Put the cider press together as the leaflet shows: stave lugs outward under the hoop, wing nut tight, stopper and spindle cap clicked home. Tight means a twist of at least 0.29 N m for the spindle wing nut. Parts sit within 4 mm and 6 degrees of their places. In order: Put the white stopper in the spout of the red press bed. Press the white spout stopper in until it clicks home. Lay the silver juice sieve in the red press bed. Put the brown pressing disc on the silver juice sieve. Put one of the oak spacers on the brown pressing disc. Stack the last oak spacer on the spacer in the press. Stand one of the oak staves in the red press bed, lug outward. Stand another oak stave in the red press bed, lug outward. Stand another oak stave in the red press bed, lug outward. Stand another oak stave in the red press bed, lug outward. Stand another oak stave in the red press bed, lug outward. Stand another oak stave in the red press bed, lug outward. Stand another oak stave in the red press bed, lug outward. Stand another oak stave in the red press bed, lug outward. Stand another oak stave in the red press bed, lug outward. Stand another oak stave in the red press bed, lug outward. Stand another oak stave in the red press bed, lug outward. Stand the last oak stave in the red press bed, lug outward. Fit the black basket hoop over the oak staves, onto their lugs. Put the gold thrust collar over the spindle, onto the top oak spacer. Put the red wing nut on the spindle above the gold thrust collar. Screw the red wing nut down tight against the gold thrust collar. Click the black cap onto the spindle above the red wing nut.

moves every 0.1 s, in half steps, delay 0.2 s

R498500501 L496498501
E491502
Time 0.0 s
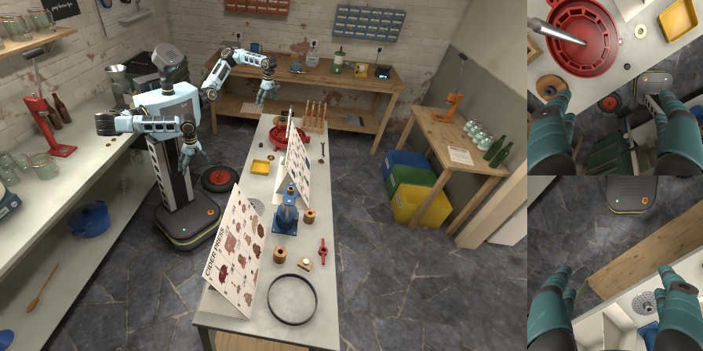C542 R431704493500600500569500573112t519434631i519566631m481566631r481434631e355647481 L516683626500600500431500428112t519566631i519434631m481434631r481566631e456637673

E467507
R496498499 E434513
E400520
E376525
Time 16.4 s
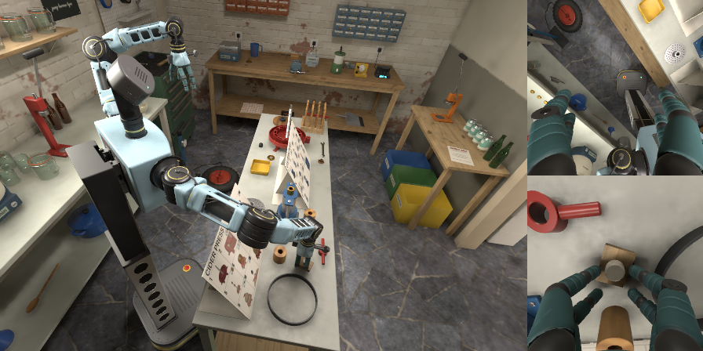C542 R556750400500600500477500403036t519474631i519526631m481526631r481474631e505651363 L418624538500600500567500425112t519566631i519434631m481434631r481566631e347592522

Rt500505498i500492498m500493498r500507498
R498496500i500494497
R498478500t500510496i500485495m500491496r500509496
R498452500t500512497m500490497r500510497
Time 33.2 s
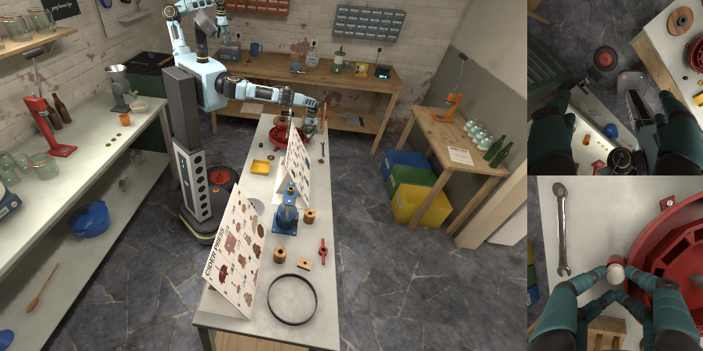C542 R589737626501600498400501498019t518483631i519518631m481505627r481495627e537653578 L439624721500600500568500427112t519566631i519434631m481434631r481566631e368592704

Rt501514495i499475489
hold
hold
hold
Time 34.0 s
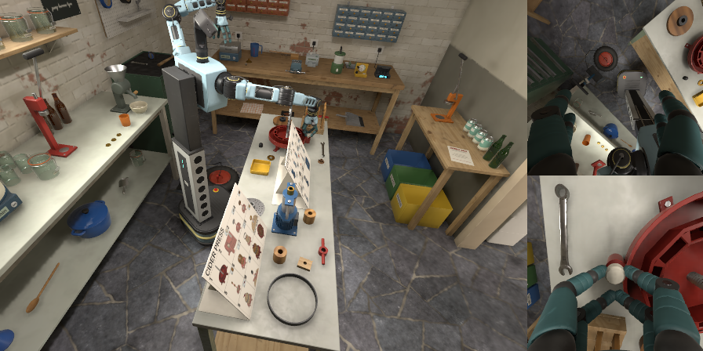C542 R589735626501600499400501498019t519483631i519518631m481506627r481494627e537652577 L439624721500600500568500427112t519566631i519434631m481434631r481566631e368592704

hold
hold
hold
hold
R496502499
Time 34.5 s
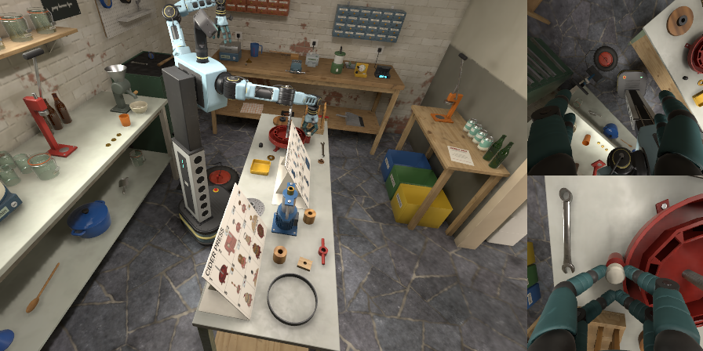C542 R589733626501600499400501498019t519483631i519518631m481506627r481494627e537651576 L439624721500600500568500427112t519566631i519434631m481434631r481566631e368592704

R496504499498502499500
R496508499
R496510499
R498512499
R498510499
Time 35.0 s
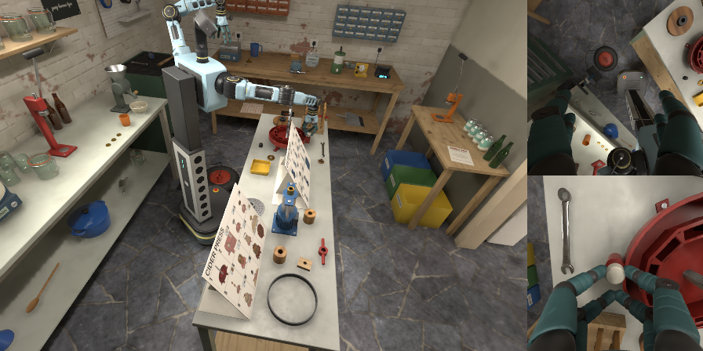C542 R588734626501600498400501499019t519483631i519518631m481506627r481494627e537652577 L439624721500600500568500427112t519566631i519434631m481434631r481566631e368592704

R498510499
R496510499
R496512499
R496510499
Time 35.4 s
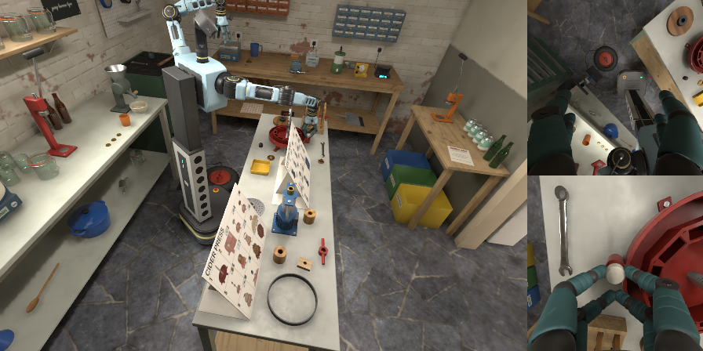C542 R588736626501600498400501499019t519483631i519518631m481506627r481494627e537653578 L439624721500600500568500427112t519566631i519434631m481434631r481566631e368592704

R497508497t499516495i500473487m500488494r500512494
R498498499t499519492i500469483m500485491r500516491
R499498498t499520491i500468482m500483490r500517490
Rt500521491
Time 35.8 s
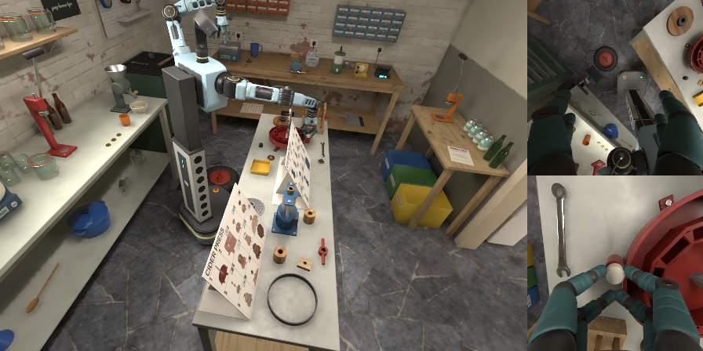C542 R588738626501600498400501499019t519482631i519517631m481506627r481494627e537653578 L439624721500600500568500427112t519566631i519434631m481434631r481566631e368592704

hold
hold
hold
Rt500516494i500473486m500488493r500512493
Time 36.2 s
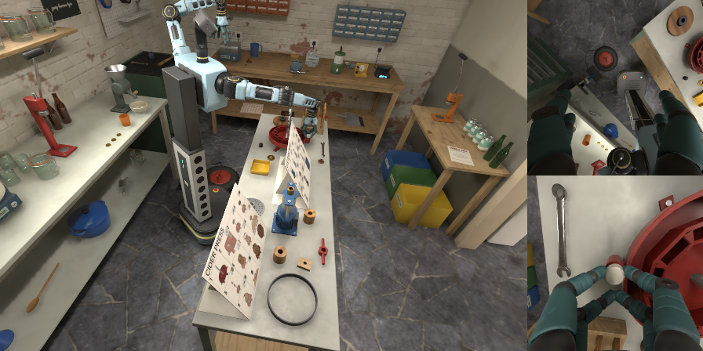C542 R588738626501600497400501499018t518483631i519517631m481505627r481495627e537653578 L439624721500600500568500427112t519566631i519434631m481434631r481566631e368592704

R499504498t500514495i500476488m500491495r500509495
R499510498
R497516497t500516494i500473487m500488494r500511494
R499520498t500519493i500469484m500484491r500516491
R499522498t500524490i500465480m500479487r500521487
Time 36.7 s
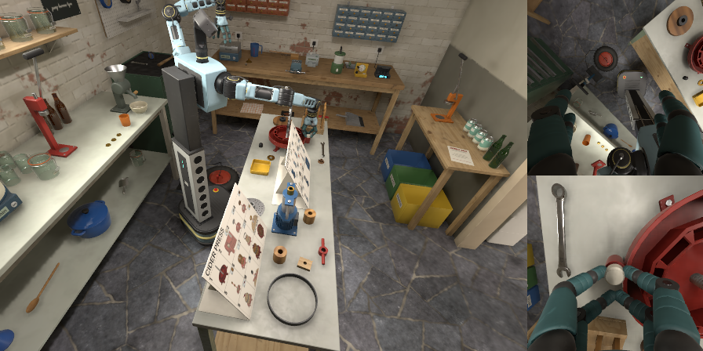C542 R588738626501600498400501499019t519482631i519517630m481506627r481494627e537653578 L439624721500600500568500427112t519566631i519434631m481434631r481566631e368592704

R501524498t500528486i500463478m500475483r500525483
R501526498t500531483i500460474m500472479r500528479
Rt500533481i500457470m500469475r500531475
hold
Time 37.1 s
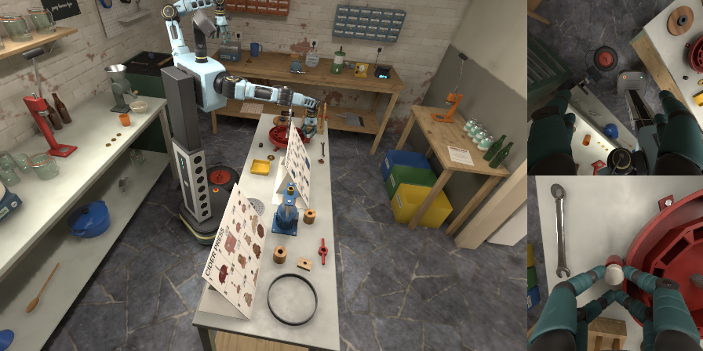C542 R588738626501600497400501499018t519482631i519516630m481505627r481495627e537654579 L438624721500600500568500427112t519566631i519434631m481434631r481566631e368592704

R501528496
hold
hold
hold
R501530498
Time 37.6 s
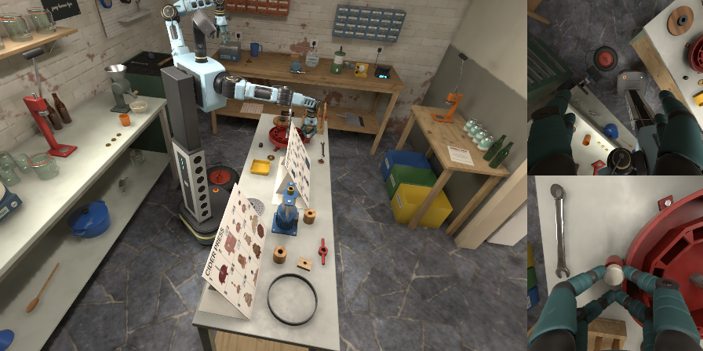C542 R588738626501600497400501499017t519482631i519515630m481505627r481495627e537654580 L438624721500600500568500427112t519566631i519434631m481434631r481566631e368592704

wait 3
R501528496t500532483i500459473m500471477r500530477
Rt500516494i500478490m500484491r500516491
Rt500499500i500501500m500501500r500499500
Rt500498500i500503500m500502500r500498500
Rt500497500i500505501m500504500r500496500
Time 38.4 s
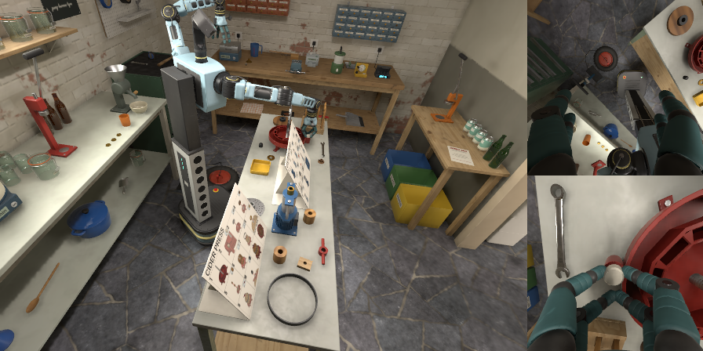C542 R588738626501600497400501499018t519481631i519515629m481505627r481495627e537655580 L438624721500600500568500427112t519566631i519434631m481434631r481566631e368592704

Rt500495499i500510503m500512501r500488501
Rt500494500i500513505m500516503r500486502
Rt499495500i500516506m500519504r500488502
Rt499500500i500518507m500522505r500492502
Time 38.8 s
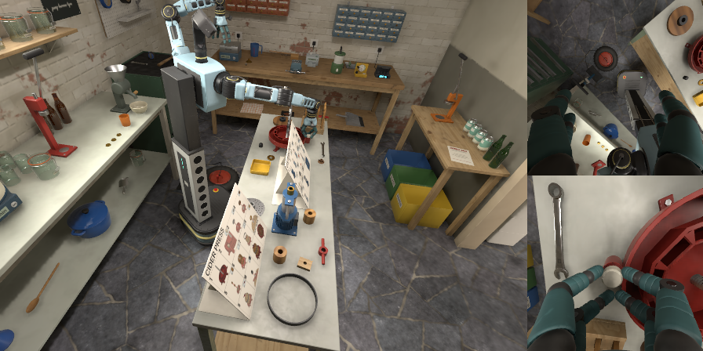C542 R588739626500600497400500499023t519477631i519515626m481508627r481490628e537655580 L438624721500600500568500427112t519566631i519434631m481434631r481566631e368592704

Rt500502500i500519507m500524505
Ri500521507m500525505r500497501
Ri500522507m500527505
Ri500523507m500528505
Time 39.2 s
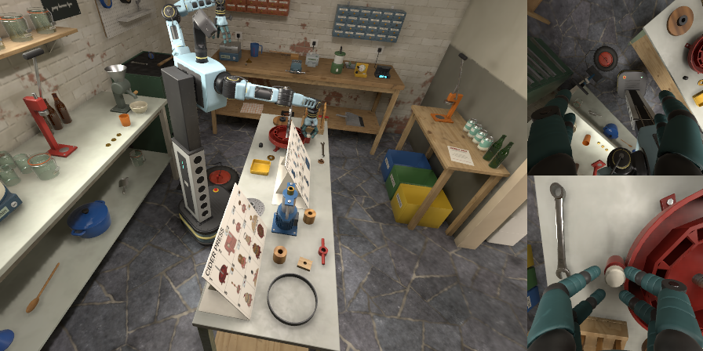C542 R589739626500600497400500500029t519474631i519519627m481514627r481477630e537655580 L439624721500600500568500427112t519566631i519434631m481434631r481566631e368592704

R492518498502498501500i500524507m500530505
R490508497504498501500i500525506m500531504
R490498497504498499500i500525504m500531503
R496474499506498500500i500496499m500509501
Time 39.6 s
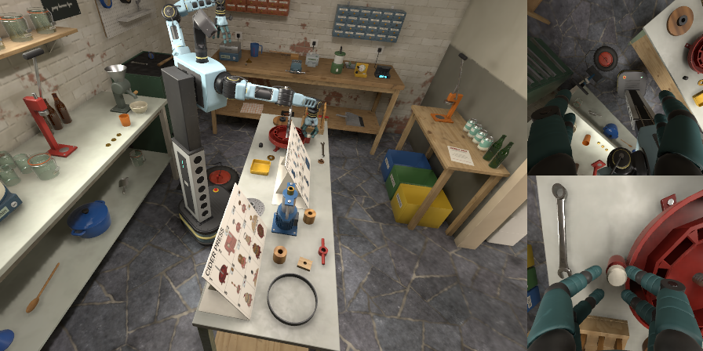C542 R589738626500600498400500500030t519475631i519521630m481518629r481476631e537654580 L439624721500600500568500427112t519566631i519434631m481434631r481566631e368592704

R490470497i500489497m500505500
Ri500486497m500501500
Ri500490498m500499500
Rm500497500
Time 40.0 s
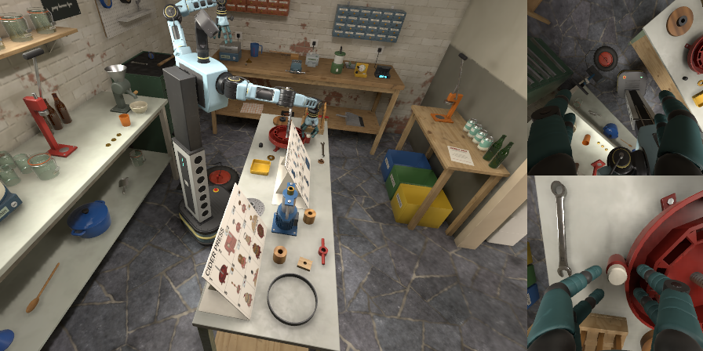C542 R589736626499600501400499499041t519475631i519532633m481535632r481476631e537653575 L440624721500600500568500427112t519566631i519434631m481434631r481566631e367592703

Rm500495499
Rm500493499
Rm500493499
hold
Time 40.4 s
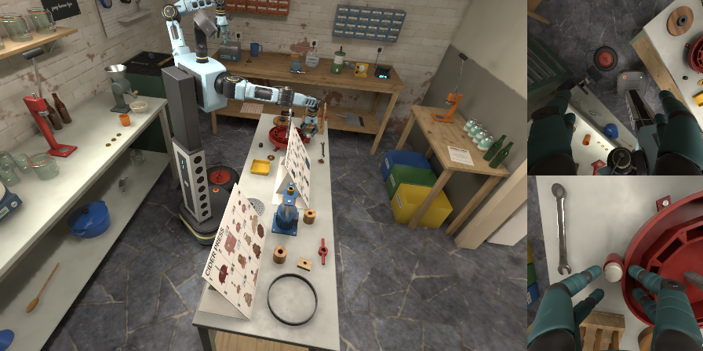C542 R588736626499600501400499499034t519475631i519525631m481531632r481476631e537653576 L439624721500600500568500427112t519566631i519434631m481434631r481566631e368592704

hold
Rm500498500
R498498501
hold
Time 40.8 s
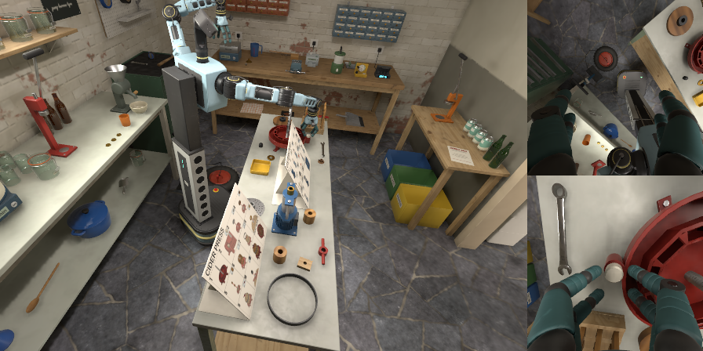C542 R588736626500600501400500499034t519475631i519525631m481526631r481476631e537653576 L439624721500600500568500427112t519566631i519434631m481434631r481566631e368592704

hold
hold
R499496498i500498500m500498500r500500501
R499484498t500504501i500494500m500494500r500504501
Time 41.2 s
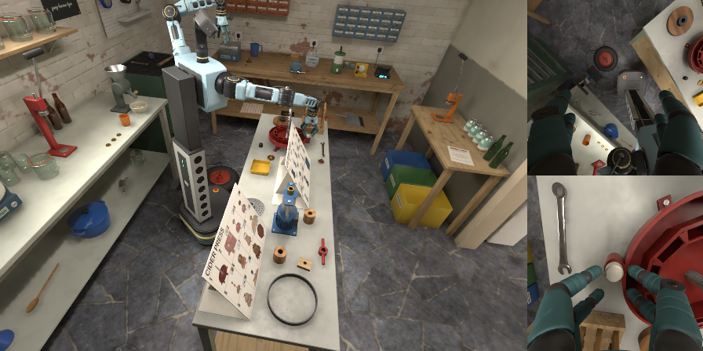C542 R588736626499600501400500499034t519475631i519525631m481525631r481476631e537653576 L439624721500600500568500427112t519566631i519434631m481434631r481566631e368592704

R498472499t500504500r500505500
R498474506t500505500i500494500m500494500r500506500
R499486510499500498500t500505500i500494500m500494500r500506500
Rt500505500i500494500m500494500r500506500
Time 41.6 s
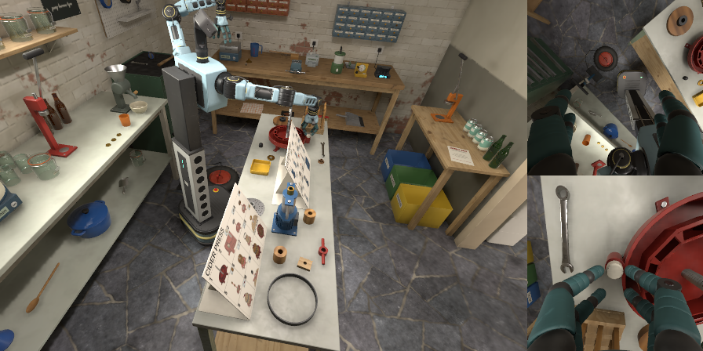C542 R588733626500600501400500499026t519478631i519520631m481520631r481479631e537652575 L439624721500600500568500427112t519566631i519434631m481434631r481566631e368592704

Rt500505500i500494500m500494500r500506500
Rt500505500i500494500m500494500r500506500
R496498499t500505500i500494500m500494500r500506500
Rt500505500i500494500m500494500r500506500
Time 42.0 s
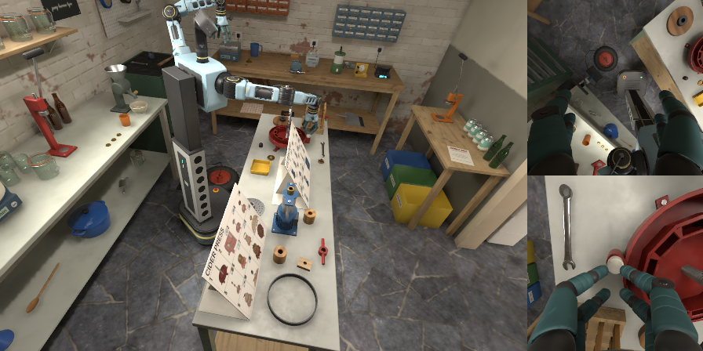C542 R589732628501600500400501499013t519484631i519513631m481513631r481486631e537651576 L439624721500600500568500427112t519566631i519434631m481434631r481566631e368592704

Rt500505500i500494500m500494500r500506500
Rt500505500r500505500
Rt500505500
Rt500502500i500498499m500497499r500503499
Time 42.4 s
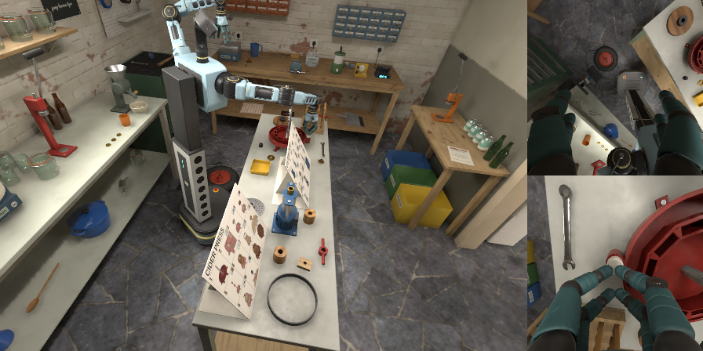C542 R588732627501600500400501499000t519490631i519506632m481507632r481492632e537651576 L439624721500600500568500427112t519566631i519434631m481434631r481566631e368592704

Rt500508496i500486493m500485493r500515493
Rt500504498i500493497m500492497r500508497
hold
R498502499t500502499m500494497
R498508499r500507497
R498512499
R498512499m500494497r500506497
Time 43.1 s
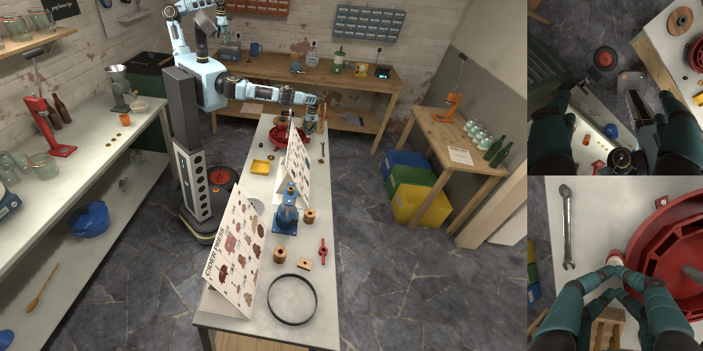C542 R588732627501600500400501499000t519493631i519505631m481506632r481494632e537651576 L439624721500600500568500427112t519566631i519434631m481434631r481566631e368592704

R498510499
R499514498t500508496i500488494m500486493r500514493
R499518498t500519489i500472481m500470480r500530480
R501522498t500528480i500461465m500459464r500541464
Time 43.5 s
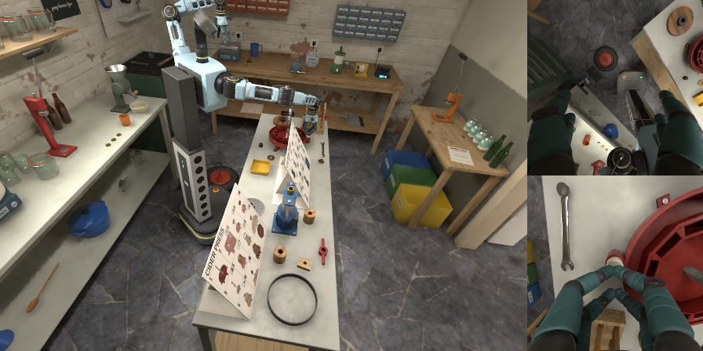C542 R588733628501600500400501499000t519492631i519504631m481506632r481494632e537652577 L439624721500600500568500427112t519566631i519434631m481434631r481566631e368592704

R501526498t500529480i500461464m500459462r500541462
R502530499i500461465m500459463r500541463
R504532499
R504504499i500461466
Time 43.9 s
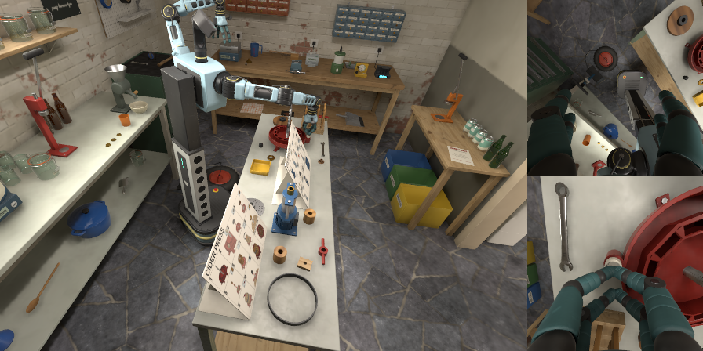C542 R588734628501600500400501499000t519494629i519503629m481504631r481495631e537653578 L438624721500600500568500427112t519566631i519434631m481434631r481566631e368592704

hold
hold
R501504498502500501500
R499504498
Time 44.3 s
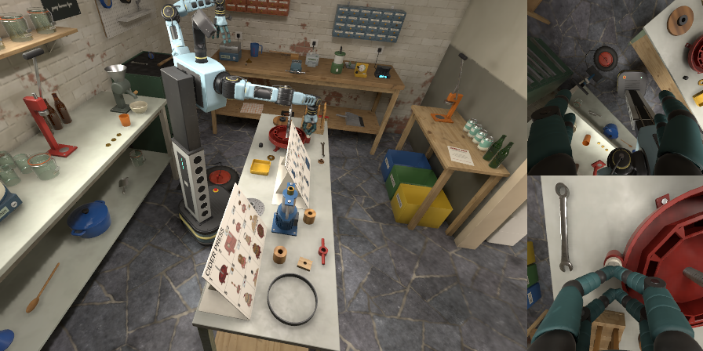C542 R588734628501600499400501499000t519494629i519503630m481504631r481495631e537652577 L439625721500600500568500427112t519566631i519434631m481434631r481566631e368592704

hold
Rt499526483i500463468m500461466r500539466
Rt500520488i500469477m500468475r500533475e496524493
Rt500514492i500477485m500475483r500525483e494540490
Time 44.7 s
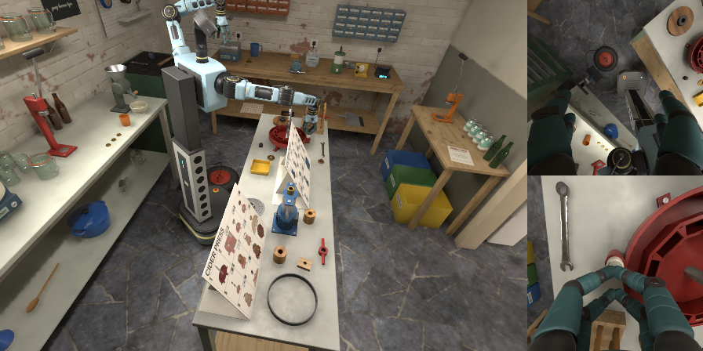C542 R588734628501600500400501499000t519494629i519503630m481504631r481495631e537652577 L439624721500600500568500427112t519566631i519434631m481434631r481566631e368592704

Rt500508496i500486492m500484490r500516490e492548490
Ri500487492m500485491r500515491e490550491
Rt500519488i500472479m500469477r500531477e491548496
Rt500528481i500462466m500460464r500541464e488548497
